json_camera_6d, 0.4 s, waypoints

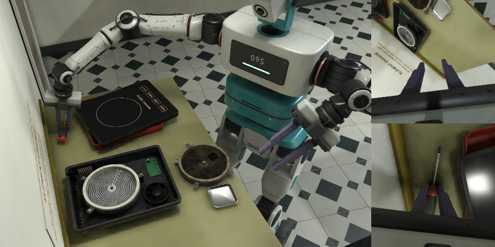R -492 10 1491, -20 73 65, 97 5 24, 25. L 224 91 971, -70 61 37, 68 72 9, 47. Base. Camera 1035, 0 -74 -68
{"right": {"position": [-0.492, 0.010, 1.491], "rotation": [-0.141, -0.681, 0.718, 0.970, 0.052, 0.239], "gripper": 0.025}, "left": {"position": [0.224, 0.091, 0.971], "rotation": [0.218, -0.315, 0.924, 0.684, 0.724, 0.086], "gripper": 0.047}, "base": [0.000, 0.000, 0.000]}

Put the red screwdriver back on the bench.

{"right": {"position": [-0.492, 0.010, 1.490], "rotation": [-0.141, -0.681, 0.719, 0.970, 0.052, 0.239], "gripper": 0.037}, "left": {"position": [0.225, 0.091, 0.971], "rotation": [0.216, -0.315, 0.924, 0.685, 0.724, 0.086], "gripper": 0.047}, "base": [0.000, 0.000, 0.000]}
